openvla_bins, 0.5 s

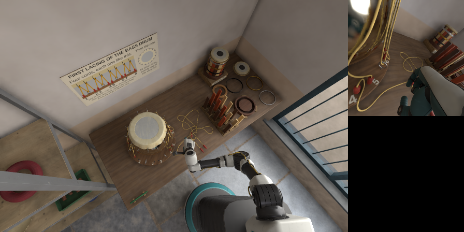R 80 222 1344, -11 31 94, 10 -94 32, 13, tips 18 28 107, 18 67 108, 6 43 74, -10 40 66, -21 39 60. Base. Camera 1405, 3 -38 -92

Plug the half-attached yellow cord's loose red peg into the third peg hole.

143 105 146 135 130 198 34 128 128 128 128 128 128 128 128 128 128 128 128 128 128 128 128 128 128
